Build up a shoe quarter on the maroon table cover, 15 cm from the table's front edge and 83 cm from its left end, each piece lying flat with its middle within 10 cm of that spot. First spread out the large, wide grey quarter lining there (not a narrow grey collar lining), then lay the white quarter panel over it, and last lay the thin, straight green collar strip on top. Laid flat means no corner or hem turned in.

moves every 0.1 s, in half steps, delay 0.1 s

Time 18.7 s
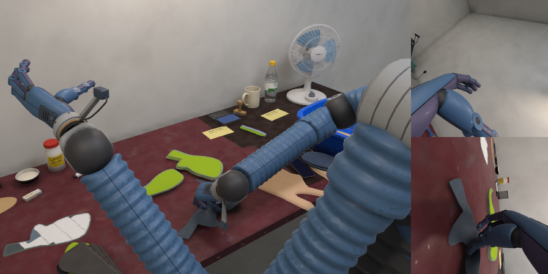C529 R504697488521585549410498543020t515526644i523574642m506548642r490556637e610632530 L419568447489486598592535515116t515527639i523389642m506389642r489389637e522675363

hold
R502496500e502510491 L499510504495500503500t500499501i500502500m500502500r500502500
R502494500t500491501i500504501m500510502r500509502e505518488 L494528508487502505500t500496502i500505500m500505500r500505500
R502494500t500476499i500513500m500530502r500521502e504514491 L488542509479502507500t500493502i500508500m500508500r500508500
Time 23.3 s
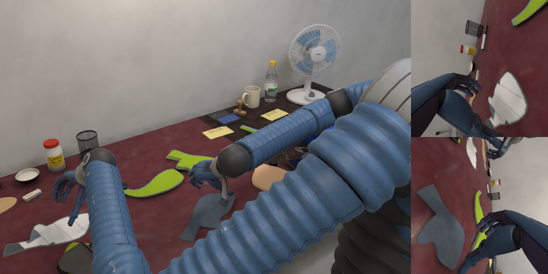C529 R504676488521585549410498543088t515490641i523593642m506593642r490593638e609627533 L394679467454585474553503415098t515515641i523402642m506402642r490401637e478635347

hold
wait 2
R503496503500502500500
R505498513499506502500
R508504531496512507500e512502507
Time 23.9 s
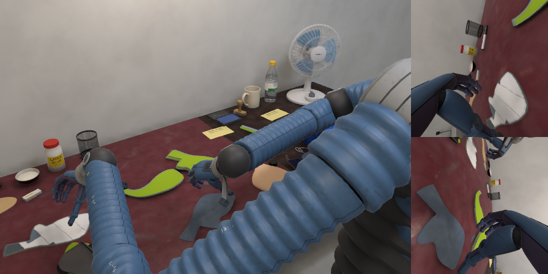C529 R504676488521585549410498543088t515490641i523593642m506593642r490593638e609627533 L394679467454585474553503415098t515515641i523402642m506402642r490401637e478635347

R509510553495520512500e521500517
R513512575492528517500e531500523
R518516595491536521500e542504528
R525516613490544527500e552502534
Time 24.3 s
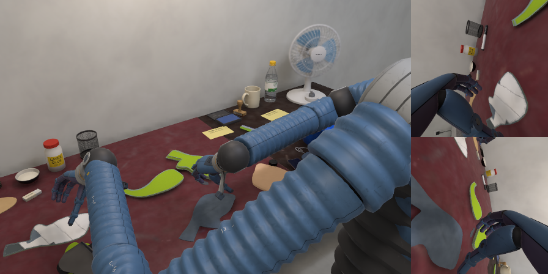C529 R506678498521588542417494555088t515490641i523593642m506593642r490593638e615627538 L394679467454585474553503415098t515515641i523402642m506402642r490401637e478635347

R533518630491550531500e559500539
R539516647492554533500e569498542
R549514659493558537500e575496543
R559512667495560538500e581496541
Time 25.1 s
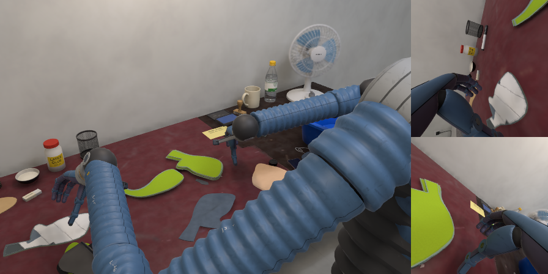C529 R524686561497597523491476597088t515490641i523593642m506593642r490593638e648625556 L394679467454585474553503415098t515515641i523402642m506402642r490401637e478635347

R593490656508554539500e579488525
R594484641509550535500e571486521
R590484626510544531500e566486516
R581480607509538529500e555486513
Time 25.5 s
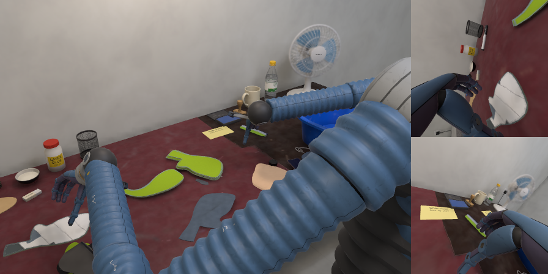C529 R542684595480593532536477590088t515490641i523593642m506593642r490593638e666622562 L394679467454585474553503415098t515515641i523402642m506402642r490401637e478635347

R571482585508530523500e544488510
R557486564508524516500e532494504
R540488543507516511500e519496501
R520492522504508507500e506498500
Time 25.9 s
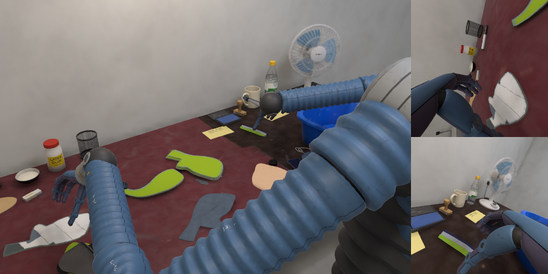C529 R556680615473586543560480577088t515490641i523593642m506593642r490593638e677619564 L394679467454585474553503415098t515515641i523402642m506402642r490401637e478635347

R508494506
hold
hold
hold
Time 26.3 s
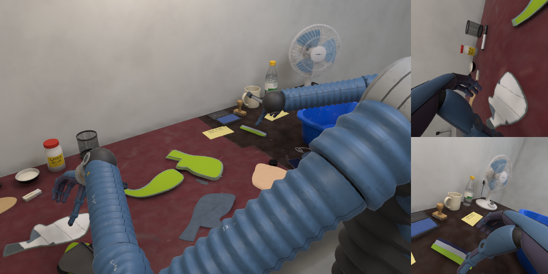C529 R558680618472585545563481575088t515490641i523593642m506593642r490593638e679619565 L394679467454585474553503415098t515515641i523402642m506402642r490401637e478635347

hold
Rt500497500i498504501m499488498r500495499
Rt500491500i495510501m498465484r499474492
Rt500487498i493515500m499448459r500448469
Rt500487497i494513499m501457446r501446446
Rt500490497m502478463r503468445
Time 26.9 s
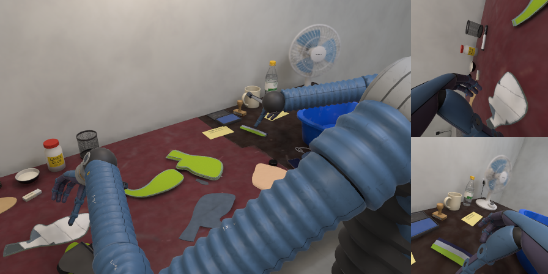C529 R558680618472585545563481575081t515480641i517606643m505546613r489551618e679619565 L394679467454585474553503415098t515515641i523402642m506402642r490401637e478635347

Ri499503500m501494484r502490467
Rm501499492r501498491
Rr500500496
Rt500507503i500496500 L501500498
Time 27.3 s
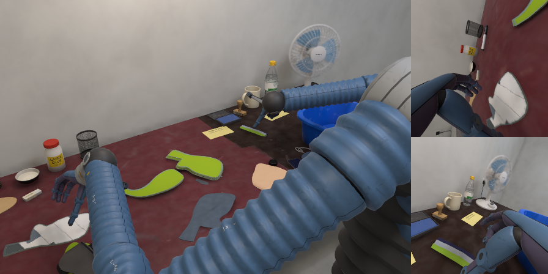C529 R558680618472585545563481575085t515473638i515611642m507535582r491531574e679619565 L394679467454585474553503415098t515515641i523402642m506402642r490401637e478635347

Rt500510503i500493500 L495510497
Rt500513502i500490500 L489522497
Rt500510503i500490500 L486530495
Rt500511501i500490500 L484536494
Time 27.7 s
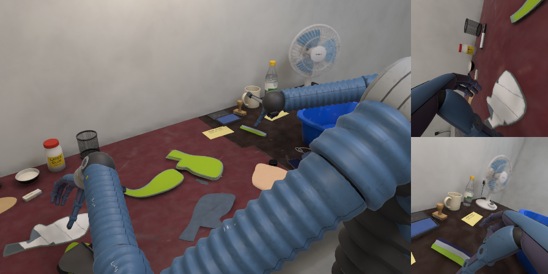C529 R558680618472585545563481575070t515483641i515602642m507535581r491532571e679619565 L392683466454585474553503415098t515515641i523402642m506402642r490401637e479636348

Rt500512500i500490500 L482540494
Rt500511499i500489500 L484542494
Rt500499498i500489500 L488540495500502502500
Rt500499499i500489500 L493536498
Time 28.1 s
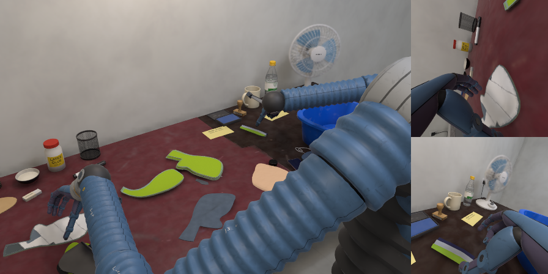C529 R558680618472585545563481575049t515498643i515589642m507535581r491532571e679619565 L388692465454585474553503415098t515515641i523402642m506402642r490401637e480638349

Rt500503498i500489500 L495528497
Rt501509499i500489500 L497520497
Rt500508501i500489500 L500514498
Rt500509501i500495500 L501514498
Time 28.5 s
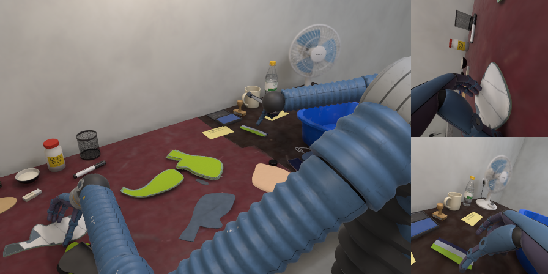C529 R558679618472585545563481575038t515500643i515573642m507535581r491532571e679619565 L387698465452584475552504415098t515515641i522402642m506402642r490401637e482641350

Rt500510501i500496500
Rt500511501 L499512496498500499500i502500501
R500498500t499502500i500495499m500499499r500500499
Rt499500500i499500500m500499500 L501512496i503499501
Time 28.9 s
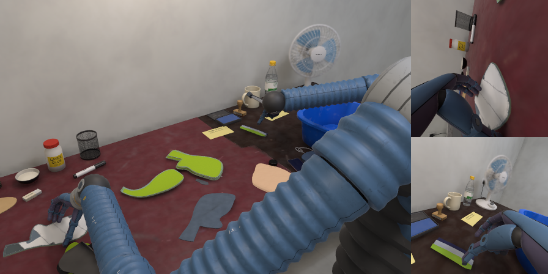C529 R558680618472585545563481575027t516510644i515568642m507536580r491532571e679619565 L387698465452584475552505415098t514516641i521403642m506402642r490401637e482641351

Rt499503500i500501500 Li503501501m500501500r500501500
Rt499503501i500499500 Lt501496501i502505500m500505500r500505500
Rt499505501i501496499m500499497r500500498 Lt501494502i502509500m500508500r500508500
Rt499502500i500501500m500498500r500500501 Lt501488501i502512500m500510500r500510500
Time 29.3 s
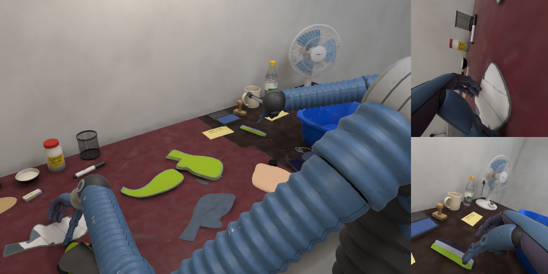C529 R558680618472585545563481575025t516511645i515566642m506536580r491532570e679619565 L387698465452584475552504415096t514516641i521403641m506407642r490406637e482641351

Rt499500499i500501500r500500501 Li502501501m500510500r500510500
Rt499502500i500499500m500499498r500500499 L503510495495500497500m500511500r500511500
Rm500499496r500500496 Lt502491501m500511500r500511500
Rm500500496 Lt502493501m500511500r500511500
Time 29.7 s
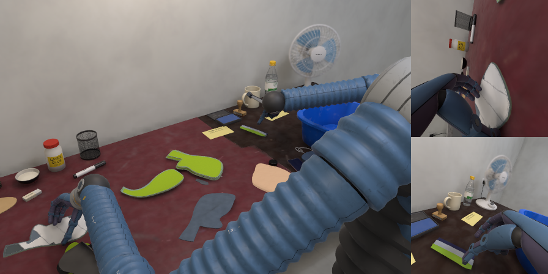C529 R558680617472585545563481575024t516511644i515566642m506536579r491532568e679619565 L387698465453584475552504415080t513507644i521403642m506420642r490419637e482641351

Rt499501500i500503501m500499502r500500502 Lt502493499m500511500r500511500
Rt499502500m500499502 Lt502492499m500511500r500511500
Lt502493501m500510500r500511500
Rm500499501 Lt501491502m500505500r500505500
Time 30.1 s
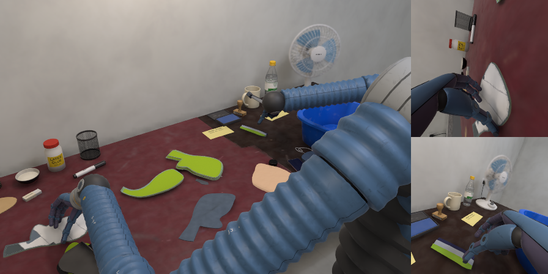C529 R558680618472585545563481575024t516512645i515568642m506535579r491532570e679619565 L387698465452584475552504415068t513502642i521403642m506432642r490432637e482641351

L503508497t502489502m500503500r500503500
Lt502488502r500501500
Lt502488502
L502508500t502488501m500501500
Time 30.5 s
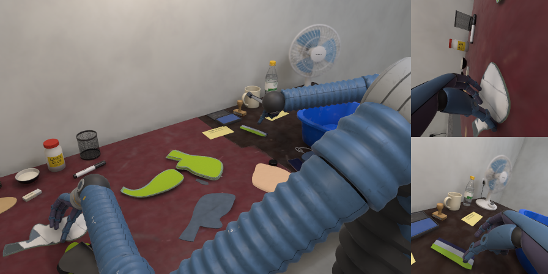C529 R558680618472585545563481575024t516513645i515568643m506535579r491532570e679619565 L387698465452584475552504415059t513494643i521403642m506437642r490436637e482641351

Lt502488501
L501506498t502496501r500493500
L503506497t501497501i502506501m500503500r500491500
Lt501493501i501509500m500505499r500493500
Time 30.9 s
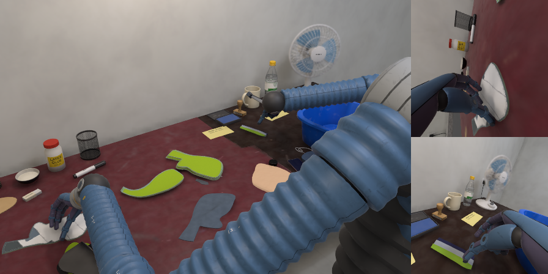C529 R558680618472585545563481575024t516513645i515568643m506535579r491532570e679619565 L387698465453584475552504415051t514487644i522403642m506438642r490433637e482641351

L503504497t501490501i501510501m500505499
hold
Lt502491501i501510501m500503500r500501500
L503504497500500498500t502492500i501510500m500503499r500502500
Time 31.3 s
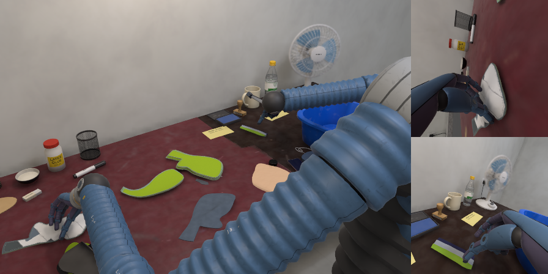C529 R558680618472585545563481575024t516513645i515568643m506535579r491532570e679619565 L387698465453584475552503415042t513482645i521406642m506442642r490428637e482640351

L503502497500500500500
Lt502492500i501509500m500503499r500503500
Lt502492501i501509500m500504500r500503500
L504500499500500500500t501492501i501508500m500504500r500504500
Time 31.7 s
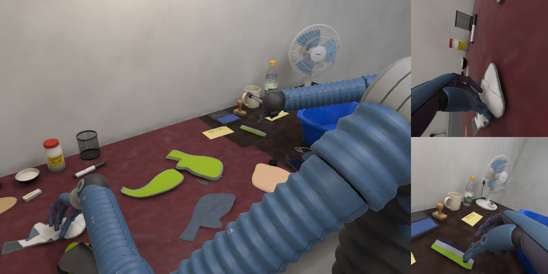C529 R558680617472585545563481575024t516513645i515568643m506535579r491532570e679619565 L387698465452584475552504415035t514479645i522411642m506445641r490431637e482641350

Lt501492501i501508500m500504500
L504498499t501492500i501507500r500503500
L504496499i501507500m500503500
L504492499m500503499r500502500
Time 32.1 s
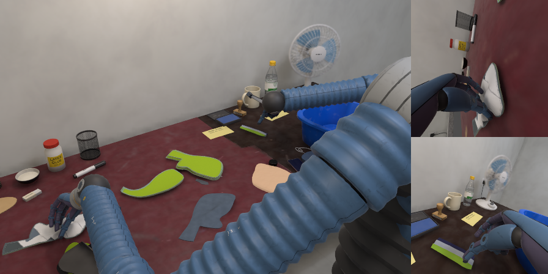C529 R558680618472585545563481575024t516513645i515568643m506535579r491532570e679619565 L387698465452584475552505415028t513475645i522415642m506448642r490435637e482641350

L504490499500500500500t502493500i500507500m500504499r500502500
L504484501t502493500m500505499r500503500
L502478501t501495499r500503500
L502468500t500498500r500503500
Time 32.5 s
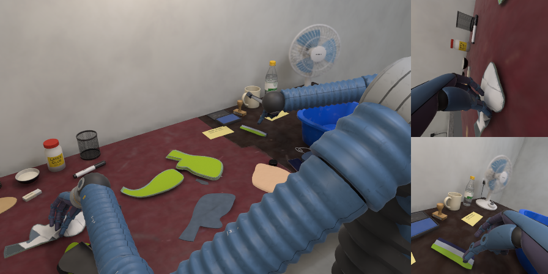C529 R558680618472585545563481575024t516513645i515568643m506535579r491532570e679619565 L387695465452584475552505415018t515470645i523423642m506451642r490439637e482640350

L501462498m500504500r500504500
L502450500t500508500i501506501m500496502r499500500
L504444501t500511500i501513501m500490500r500496500
L504448499i500514500
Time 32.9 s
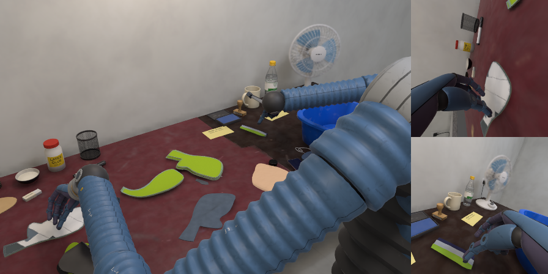C529 R558680618472585545563481575024t516513645i515568643m506535579r491532570e679619565 L387687465452584475552505415021t515475645i523428643m506449642r489440637e480637348

L502468500m500491499
Lm500492501
hold
L502496500t500502500i500498500m500495501r500498500
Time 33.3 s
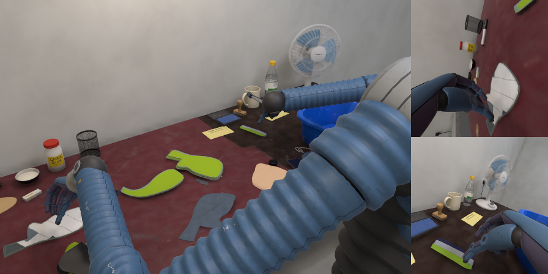C529 R558680618472585545563481575024t516513645i515568643m506535579r491532570e679619565 L387683465452584475552505415026t515480645i523438642m506438642r490437637e479635348

L503494503500498500500t500505499i500495499m500494500r500495500
L502494510500494500500t500508499i500492500m500491500r500492500
L503496514500492500500t500510499i500490500m500490500r500490500
L503496512500494500500t500512499i500489500m500489500r500489500
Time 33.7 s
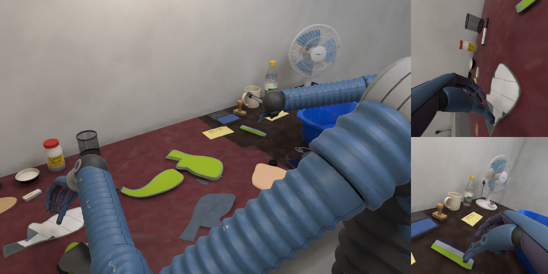C529 R558680618472585545563481575024t516513645i515568643m506535579r491532570e679619565 L387683467453584474555505417042t515487644i523430642m506429642r490429638e479637351

L503496512500494500500t500512499i500489500m500489500r500489500
L503496512500494500500t500512498i500489500m500489500r500489500
L503496512500494500500t500511498i500489500m500489500r500489500
L503496512500492500500t500511498i500489500m500489500r500489500
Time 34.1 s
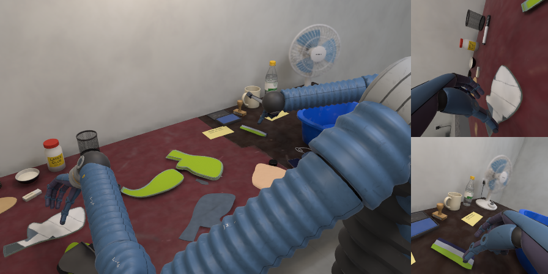C529 R558680618472585545563481575024t516513645i515568643m506535579r491532570e679619565 L387683469455585472558504419067t515500643i523417642m506417642r490416638e479638354

L503496512500492500500t500511501i500489500m500489500r500489500
L503498512498494500500t500511499i500490500m500491500r500491500
L501496510498494500500t501502501i500494500m500494500r500494500
L503496512500494500500t500504498
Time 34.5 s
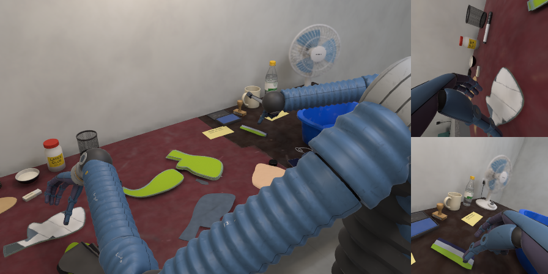C529 R558680618472585545563481575024t516513645i515568643m506535579r491532570e679619565 L387684471456585469562503422094t515513642i523403642m506404642r490403638e480640358

L503496512500494500500
L503496512500494500500t500504498
L501496512500492500500
L503496512500494500500
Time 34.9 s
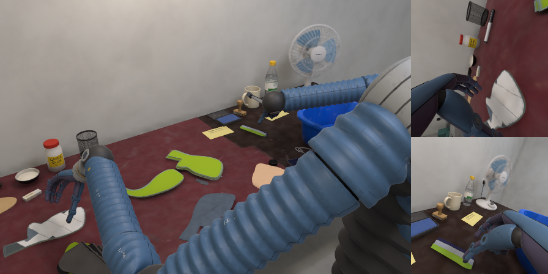C529 R558680618472585545563481575024t516513645i515568643m506535579r491532570e679619565 L387684474458585467566503425097t515515642i523402642m506402642r490401638e480642363

L504496507500496500500
hold
hold
hold
L497506495
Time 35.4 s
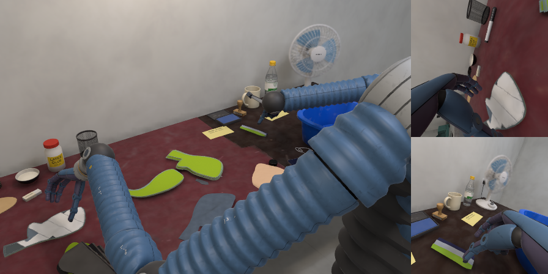C529 R558680618472585545563481575024t516513645i515568643m506535579r491532570e679619565 L388684475459585466568503427098t515516642i523402642m506402642r490401638e480643365

L491518490
L488530486
L488534485
L488536486
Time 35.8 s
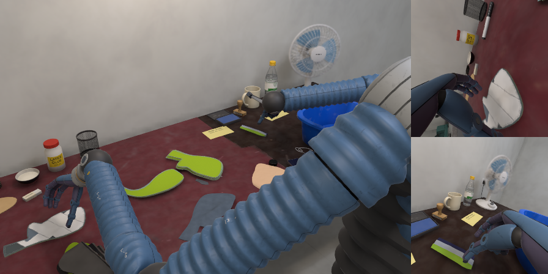C529 R558680618472585545563481575024t516513645i515568643m506535579r491532570e679619565 L385690473459585466568503427098t515515642i523402642m506402642r490401638e481644365

L491536490
L496532493
L499526494
L499518496
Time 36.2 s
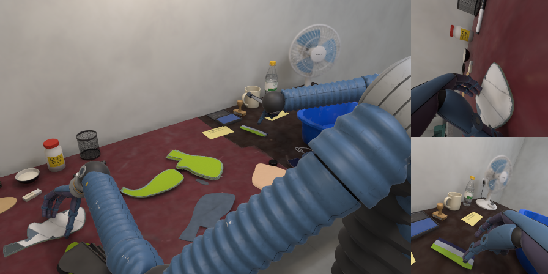C529 R558680618472585545563481575024t516513645i515568643m506535579r491532570e679619565 L383698471459585466568503427098t515515642i522403642m506402642r490401638e483645365

L501514498
hold
L501512496498500499500
Li503498501
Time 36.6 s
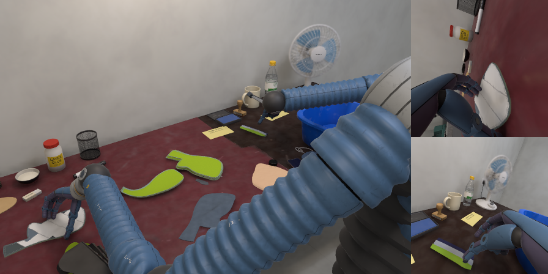C529 R558680618472585545563481575024t516513645i515568643m506535579r491532570e679619565 L383698471458585467568504426098t514516641i521403642m506402642r490401638e483646365

Lt501499500
hold
Lt501496502i502503500m500503500r500503500
Lt501489501i502507500m500507500r500507500
Li502511500m500510500r500510500
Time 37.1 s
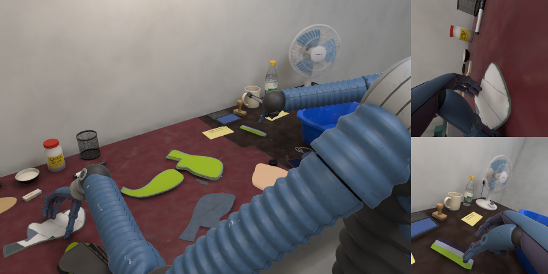C529 R558680618472585545563481575024t516513645i515569643m506535579r491532570e679619565 L383698471458585467568505426097t514516642i521403642m506404642r490403638e483646365

Lt501487501i502513501m500511500r500511500
L503512495497500497500t502491501i502501501m500511500r500510500
Lt502492501m500511500r500510500
L503512495t503495498m500511500r500511500
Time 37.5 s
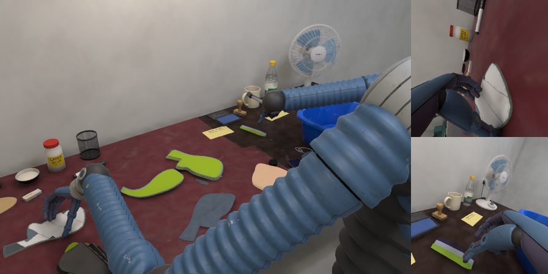C529 R558680618472585545563481575024t516513645i515568643m506535579r491532570e679619565 L383698471459585467568504426080t512508644i521405642m506419642r490418638e483645366

Lt503493499m500511500r500511500
L501510498495500497500t502492501m500511499r500511500
Lt501489502m500511500r500511500
Lt501488502m500505500r500505500
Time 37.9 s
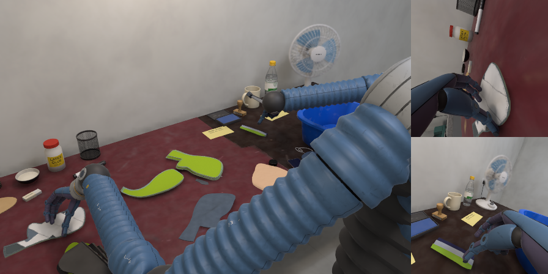C529 R558680618472585545563481575024t516513645i515568643m506535579r491532570e679619565 L383698471458585466567504426067t514501642i521405642m506432642r490430638e483645365

L503510497t501488501m500504500r500505500
Lt501488501
Lt502488501
L503508497t502499500i502502500r500491500
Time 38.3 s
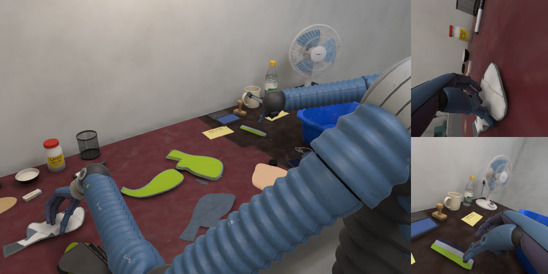C529 R558680618472585545563481575024t516513645i515568643m506535579r491532570e679619565 L383698471458584466567504426051t513487644i521405642m506437642r490437638e483645366

Lt502496501i502506501m500503500r500491500
Lt502492501i501509500m500505499r500494500
L503506497t502489501i501510501
hold
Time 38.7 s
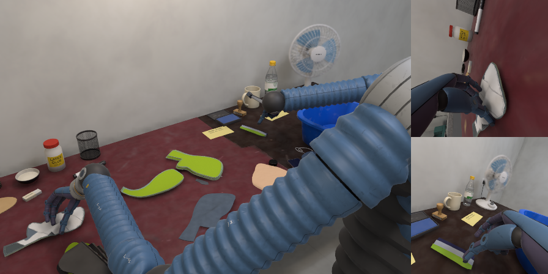C529 R558680618472585545563481575024t516513645i515568643m506535579r491532570e679619565 L383698471459584466567504426047t513485644i521406642m506440642r490429638e483645366

L503504497t502491501i501510501m500503500r500501500
L505504497500500498500t501492500i502511500r500502500
Lm500503500r500503500
L505504497t501493500i501510500m500503499r500503500
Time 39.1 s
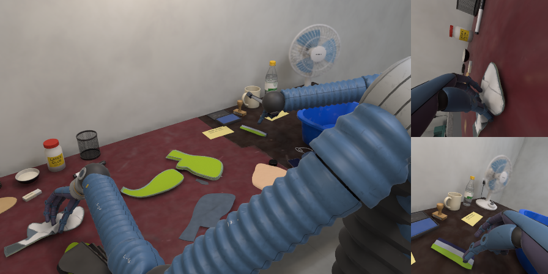C529 R558680618472585545563481575024t516513645i515568643m506535579r491532570e679619565 L383698471459585467567504426037t514478645i521409642m506443642r490430638e483645365

L503502497498500499500t501493500i501510500m500505499r500504500
Lt501493500i501511500
Lt501493501m500504500r500503500
L506500499500500500500t501493501i501510500m500504500r500503500
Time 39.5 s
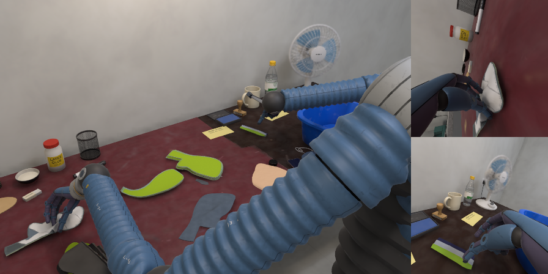C529 R558680618472585545563481575024t516513645i515568643m506535579r491532570e679619565 L383698471458585467567504426028t514474645i522413642m506447641r490435638e483645365

Lt501493500r500503500
L505500497500500500500m500503499
L503498497i500507499m500503499r500502500
Lm500504499r500502500
